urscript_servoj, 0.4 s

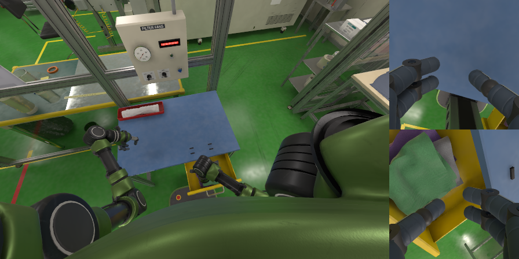R joints -43 -28 117 10 -102 68, 243 -132 865, 35 -30 -89, 86 -29 43, 19, tips 0 -19 146, 12 18 147, -12 18 146. L joints 21 3 106 43 -106 96, 474 294 965, 4 0 -100, 25 -97 1, 32, tips 0 25 146, 12 -24 147, -12 -24 146. Torso joints 747. Base. Camera 94 -15 1734, 45 -11 -88, -23 -97 0
servoj([-0.7496, -0.4911, 2.0363, 0.1662, -1.7844, 1.1832]) # right
rq_move(216) # right
set_thumb([0.000, -0.019, 0.146]) # right
set_index([0.012, 0.018, 0.147]) # right
set_middle([-0.012, 0.018, 0.146]) # right
servoj([0.3688, 0.0489, 1.8419, 0.7430, -1.8581, 1.6731]) # left
rq_move(191) # left
set_thumb([0.000, 0.025, 0.146]) # left
set_index([0.012, -0.024, 0.147]) # left
set_middle([-0.012, -0.024, 0.146]) # left
set_torso([0.747])
set_base([0.000, 0.000, 0.0000])

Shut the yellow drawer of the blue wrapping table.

servoj([-0.8405, -0.5047, 2.0279, 0.1475, -1.7881, 1.2347]) # right
rq_move(215) # right
set_thumb([0.000, -0.018, 0.145]) # right
set_index([0.012, 0.017, 0.147]) # right
servoj([0.3956, 0.0702, 1.8221, 0.7452, -1.8717, 1.6614]) # left
set_index([0.012, -0.024, 0.146]) # left
set_middle([-0.012, -0.024, 0.147]) # left
set_base([0.000, 0.000, -0.0002])
